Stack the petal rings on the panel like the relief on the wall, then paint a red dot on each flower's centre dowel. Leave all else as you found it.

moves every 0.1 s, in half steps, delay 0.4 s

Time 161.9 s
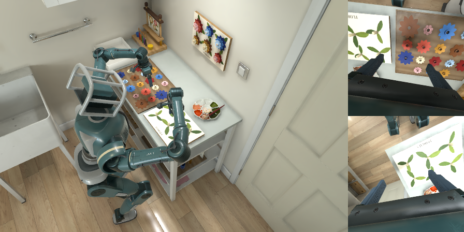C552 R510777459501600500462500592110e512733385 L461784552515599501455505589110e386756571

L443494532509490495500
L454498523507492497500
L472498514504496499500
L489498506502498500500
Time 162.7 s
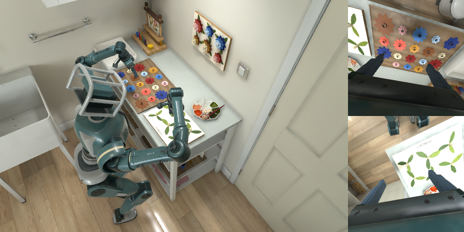C552 R510777459501600500462500592110e512733385 L438781566522596514445501583110e362765564

R506496503507494493500
R507490505516490486500
R511488510521486481500
R512486512523482479500
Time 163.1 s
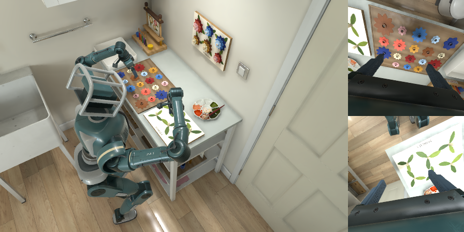C552 R510777459501600500462500592110e512733385 L438781566522597514445500583110e361765564

R512484512523482479500
R513484510526482478500
R513484510526482478500
R512484512526482478500
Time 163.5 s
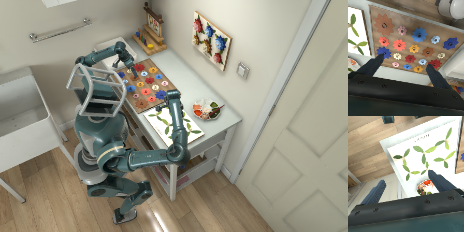C552 R512775461513598515451493587110e511733379 L438781566522597514445500583110e361765564

R512484512524482477500
R510482512524482477500
R511482510526482478500
R511482510526482478500e492520458
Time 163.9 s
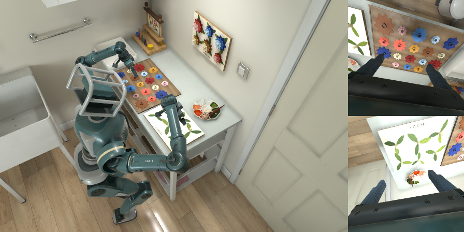C552 R515771463526589536438487577110e511736370 L438781566522597514445500583110e361765564

R510480512526482478500e492518462
R508480511526482478500
R509480509526482478500
R509480509524482477500
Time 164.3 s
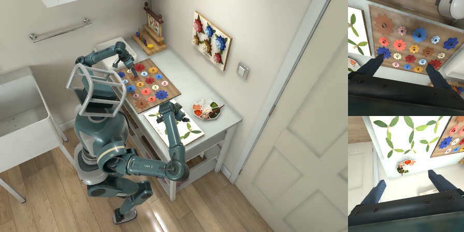C552 R517767465534575556425485565110e510740362 L438781566522597514445500583110e361765564

R509480509524482477500
R509480509526482478500
R507480509526482478500
R507480507525484480500
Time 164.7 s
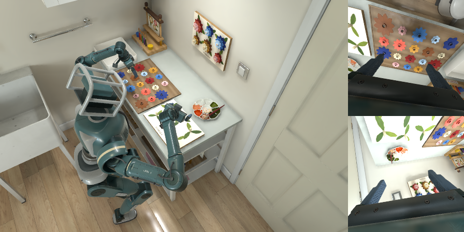C552 R519763468537556574415488551110e508746354 L438781566522597514445500583110e361765564

R507480507523484481500
R503486505517488484500
R502492502510494489500
hold
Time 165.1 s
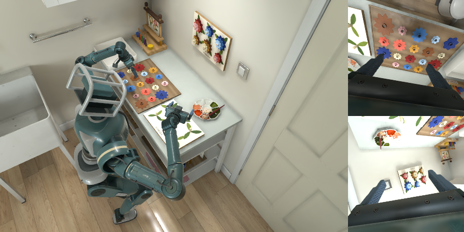C552 R521758470533535588407495537110e506753348 L438781566522597514445500583110e361765564

R500498500502498500500
R500500500
hold
R500502500 L502502500500500500460
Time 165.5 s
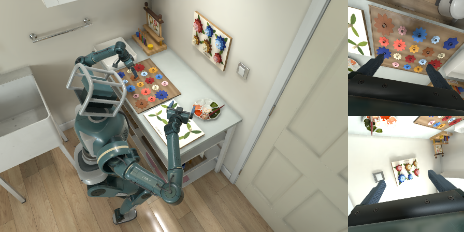C552 R521756471530524592405500531110e505756346 L438781566522597514445500583110e361765564

R499506492495502503500 L510508500500500502460
R501510480491506507500 L525518498499502504460
R502520462486512512500 L545534495497504506500
R500528445481514519500 L564548494495506509500
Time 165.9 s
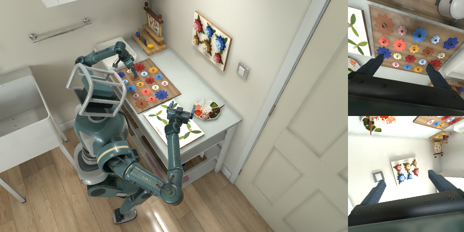C552 R521756471530524592405500531110e505756346 L438781566522597514445500583110e361765564

R500532437476516523500 L574556491494506511500
R500532435474518522500 L578558490495506509460
R498532433474518522500 L580560490495508509460
R498534433474518522500e474492472 L580560490495508509460
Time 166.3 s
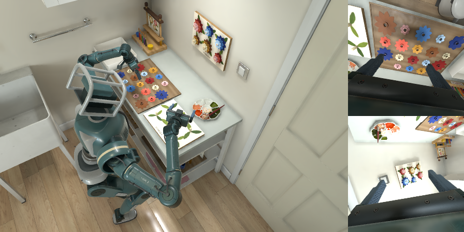C552 R521760462534536587408494538110e501755341 L447789566517598511447500585102e369762567

R498534433474518522500 L580560490495506509460
R496532433474518522500 L580560490495506509468
R498532433474518522500 L576556491495508509500
R498532431474518522500 L570550493495508509500
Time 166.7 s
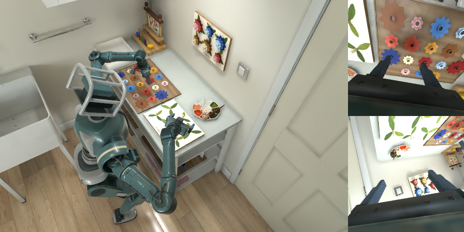C552 R521768448537558573416488552110e495754335 L465802564509599506452499588066e388760572

R496532431474518522500 L552536494497504506500
R495532430474518524500 L531522497498502502500
R495530430474518524500 L514510498
R496530433474516522500 L504502501500500500500
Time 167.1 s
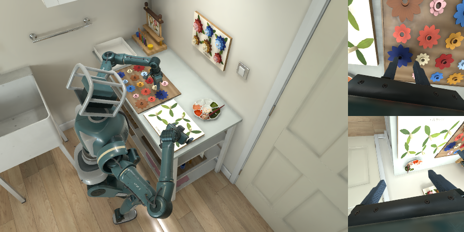C552 R520775432534576555426485566110e491754331 L482814562501600501456499590034e408762571

R494530432474518522500
R495530430474518522500
R493530430474518522500
R495528430474518522500
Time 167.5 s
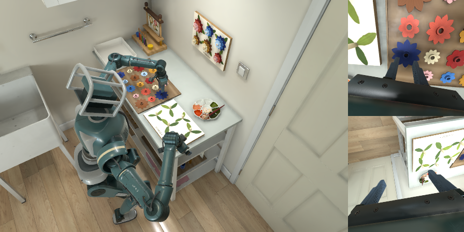C552 R519782417525590535439487578110e489755329 L486818561500600500457500590034e413763571

R494526432476518523500
R493524440479516521500
R495518455482512513500
R496512471489506508500
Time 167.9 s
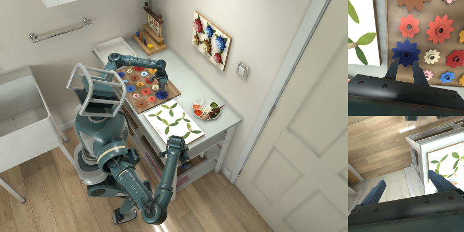C552 R517788401512598514452493588110e486757327 L486817561500600500457500590034e413763571

R498506488495502505500
hold
hold
hold
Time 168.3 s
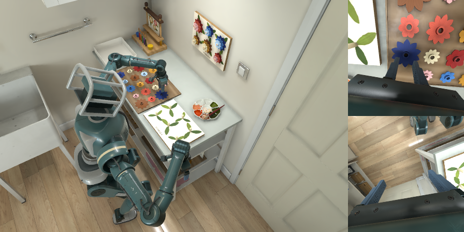C552 R516792391501600501461500592110e485758325 L486817561500600500457500590034e413763571

hold
L500514500
L500530500
L500546500500502500500
L500556500
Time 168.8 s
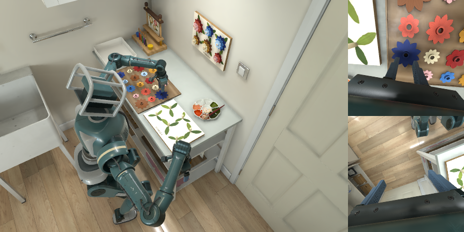C552 R516792390500600500461500592110e485758326 L486817561500600500457500590034e413763571

L500548500
L500532500
L500516500
hold
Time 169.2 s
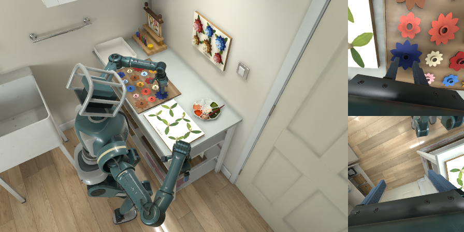C552 R516792390500600500461500592110e485758326 L486825561500600500458500591034e413766570

L500502500500500500482
hold
hold
hold
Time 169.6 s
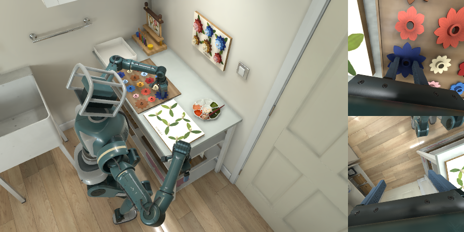C552 R516792390500600500461500592110e485758326 L486831561500600500458500591034e413768570

L500498500
L500486500
L500468500
L503442496
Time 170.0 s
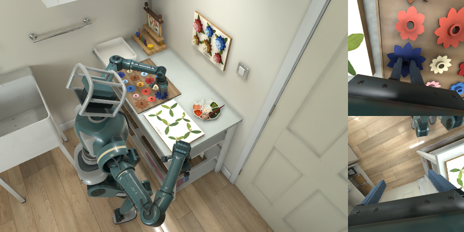C552 R516792390500600500461500592110e485758326 L486831561500600500458500591020e413768570

L507424491500498500500
L519426470500496500500
L528442450500494500500
L541466429500492500500e553480484
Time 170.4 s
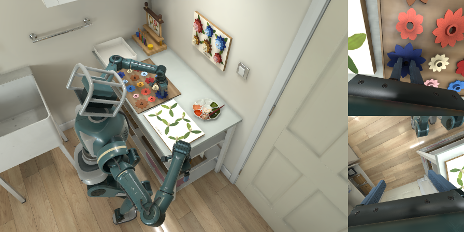C552 R516792390500600500461500592110e485758326 L486828561500600500458500591020e413767570

L549486417500490500500
L552498411500488500500
L552502409500488500500
L552502411498488500500
